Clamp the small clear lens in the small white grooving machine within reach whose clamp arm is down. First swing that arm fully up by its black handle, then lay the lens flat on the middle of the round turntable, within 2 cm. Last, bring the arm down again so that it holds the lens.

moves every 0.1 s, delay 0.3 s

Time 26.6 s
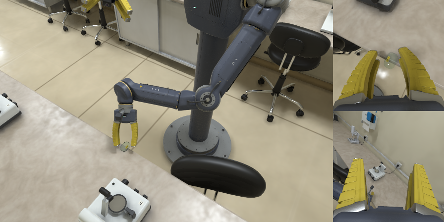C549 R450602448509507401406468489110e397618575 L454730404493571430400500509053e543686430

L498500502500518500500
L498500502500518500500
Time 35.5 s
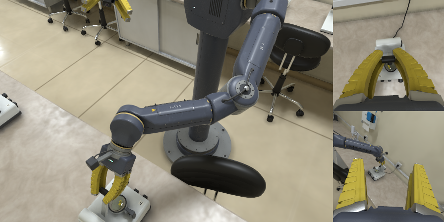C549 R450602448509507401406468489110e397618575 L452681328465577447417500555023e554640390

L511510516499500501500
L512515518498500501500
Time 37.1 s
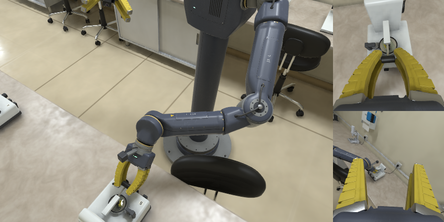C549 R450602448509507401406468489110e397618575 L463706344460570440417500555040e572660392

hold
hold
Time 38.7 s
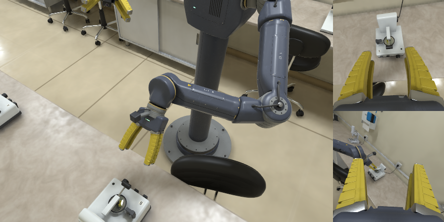C549 R450602448509507401406468489110e397618575 L474677360460569440417500555081e582652386

hold
hold
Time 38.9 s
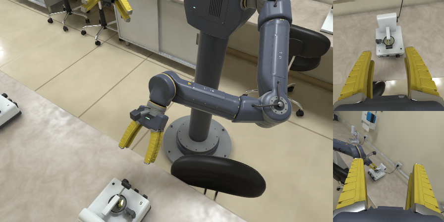C549 R450602448509507401406468489110e397618575 L474677360460569440417500555081e582652386

hold
hold
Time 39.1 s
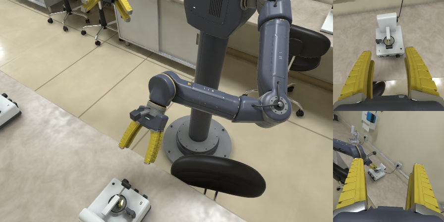C549 R450602448509507401406468489110e397618575 L474677360460569440417500555081e582652386

hold
hold
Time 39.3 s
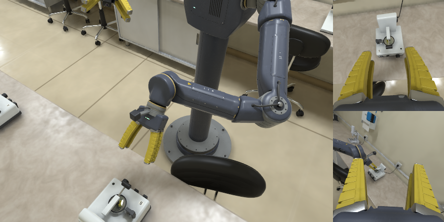C549 R450602448509507401406468489110e397618575 L474677360460569440417500555081e582652386

hold
hold
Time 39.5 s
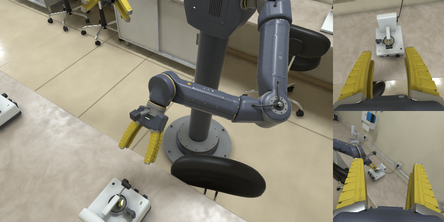C549 R450602448509507401406468489110e397618575 L474677360460569440417500555081e582652386

done
